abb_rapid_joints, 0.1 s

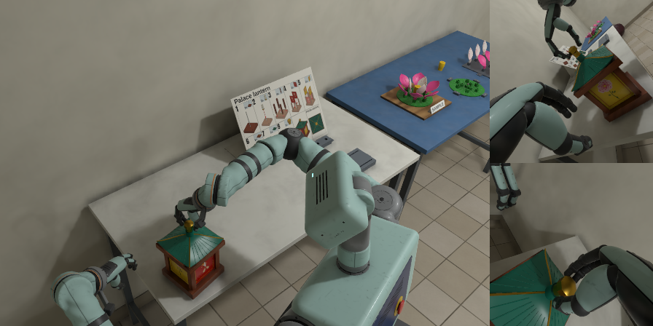R joints 102 35 -70 102 97 -109 119, 507 26 230, -2 -1 -100, 100 7 -2, 31, tips 12 17 105, 18 61 106, 3 61 105. L joints 48 40 0 84 128 -111 -16, 550 224 176, 7 -33 -94, -19 92 -34, 40, tips 13 -13 104, 18 -65 105, 4 -65 105. Torso joints 218. Base. Camera -89 597 1167, 44 -61 -66, -80 -60 2
T_ROB_R: MoveAbsJ [101.6,35.4,-69.7,102.5,97.1,-108.9,119.0], vmax, fine, tool0;
T_ROB_R: g_MoveTo 31.4;
T_ROB_R: Set_thumb [11.8,17.0,104.6];
T_ROB_R: Set_index [18.1,61.1,106.0];
T_ROB_R: Set_middle [3.0,60.7,105.0];
T_ROB_L: MoveAbsJ [47.6,40.3,0.4,84.0,128.0,-111.0,-15.7], vmax, fine, tool0;
T_ROB_L: g_MoveTo 39.7;
T_ROB_L: Set_thumb [12.7,-13.2,104.4];
T_ROB_L: Set_index [17.7,-65.5,105.3];
T_ROB_L: Set_middle [3.5,-65.5,105.3];
Set_torso [217.7];
Set_base [0.0,0.0,0.0];

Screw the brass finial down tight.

T_ROB_R: MoveAbsJ [91.3,38.8,-58.9,104.1,92.0,-94.3,79.2], vmax, fine, tool0;
T_ROB_R: g_MoveTo 35.4;
T_ROB_R: Set_thumb [11.9,16.1,104.6];
T_ROB_R: Set_index [18.1,63.6,105.5];
T_ROB_R: Set_middle [3.0,63.7,105.0];
T_ROB_L: MoveAbsJ [47.5,40.3,0.4,83.9,128.1,-111.0,-15.8], vmax, fine, tool0;
T_ROB_L: g_MoveTo 39.6;
T_ROB_L: Set_thumb [12.9,-13.4,104.4];
T_ROB_L: Set_index [17.7,-65.8,104.6];
Set_base [0.0,-0.1,0.0];
